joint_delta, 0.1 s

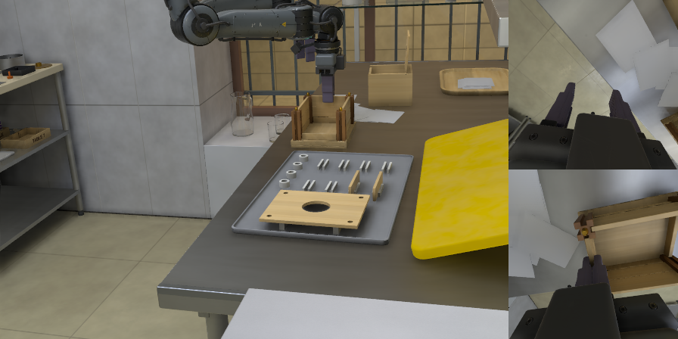R joints 12 -6 -25 77 7 -90 36, 466 -51 89, -1 0 -100, -29 -96 0, 5. L joints 1 -1 8 100 -6 -101 20, 436 289 142, 0 0 -100, 38 -92 0, 56. Torso joints 658. Base. Camera 264 -1773 523, -1 94 -34, 100 -2 -7

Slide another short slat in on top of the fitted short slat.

R500499500500500501501521 B500500500
